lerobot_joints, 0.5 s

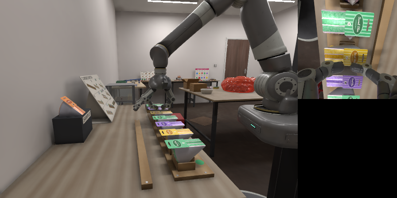R joints 2 16 -5 113 -14 59 -42, 537 -52 876, 2 0 -100, 95 31 2, 13, tips 0 -19 158, 30 124 157, 0 17 160, -30 122 159. Torso joints 619. Base. Camera 453 682 1071, 18 -96 -19, -98 -18 -1
{"j1.pos": 2.0, "j2.pos": 15.8, "j3.pos": -5.1, "j4.pos": 112.8, "j5.pos": -13.6, "j6.pos": 59.1, "j7.pos": -42.4, "grip.pos": 8, "thumb_x.pos": 0.0, "thumb_y.pos": -19.3, "thumb_z.pos": 158.2, "index_x.pos": 30.3, "index_y.pos": 124.2, "index_z.pos": 156.8, "middle_x.pos": 0.0, "middle_y.pos": 16.8, "middle_z.pos": 160.5, "ring_x.pos": -30.3, "ring_y.pos": 122.4, "ring_z.pos": 159.0, "t1.pos": 619.2, "forward.pos": 0.0, "left.pos": 0.0, "turn_left.pos": 0.0}

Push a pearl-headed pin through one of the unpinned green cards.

{"j1.pos": 10.6, "j2.pos": 22.6, "j3.pos": -7.3, "j4.pos": 101.0, "j5.pos": -13.8, "j6.pos": 65.4, "j7.pos": -55.6, "grip.pos": 8, "thumb_x.pos": 0.0, "thumb_y.pos": -19.3, "thumb_z.pos": 158.3, "index_x.pos": 30.3, "index_y.pos": 123.8, "index_z.pos": 157.3, "middle_x.pos": 0.0, "middle_y.pos": 16.1, "middle_z.pos": 160.5, "ring_x.pos": -30.3, "ring_y.pos": 124.9, "ring_z.pos": 157.0, "t1.pos": 619.2, "forward.pos": 0.0, "left.pos": 0.0, "turn_left.pos": 0.0}
